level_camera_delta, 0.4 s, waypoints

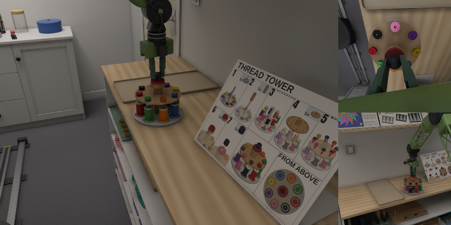R -43 392 981, 0 100 0, 83 0 55, 29. Base. Camera 1369, 0 48 88, 100 0 0

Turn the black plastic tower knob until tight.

R500500500500575500471 B500500500
